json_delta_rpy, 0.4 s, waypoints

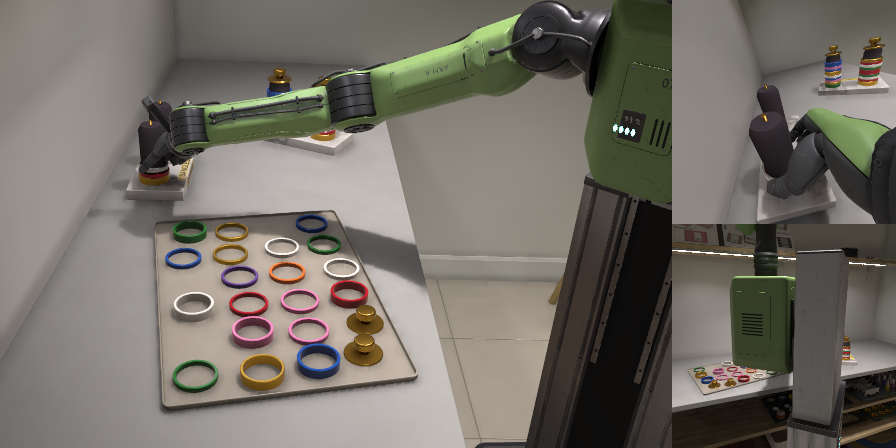R 291 -848 863, 25 -66 -71, -94 -35 0, 37, tips 15 11 125, 15 82 125, 6 44 71, -10 40 63. Base. Camera 1078 283 1450, -68 -57 -47, -66 75 5

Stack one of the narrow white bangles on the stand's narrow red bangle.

{"arm": {"position": {"x": 0.0, "y": 0.1, "z": -3.5}, "rotation": {"roll": 0.1, "pitch": -0.1, "yaw": 0.2}, "grip": 0.36, "thumb": {"thumb_x": 0.3, "thumb_y": 2.0, "thumb_z": 0.0}, "index": {"index_x": 0.1, "index_y": -1.4, "index_z": -0.3}, "middle": {"middle_x": 0.0, "middle_y": 0.0, "middle_z": -0.1}, "ring": {"ring_x": 0.0, "ring_y": 0.0, "ring_z": -0.1}}, "base": {"forward": -0.1, "left": 0.0, "turn_left": 0.0}}
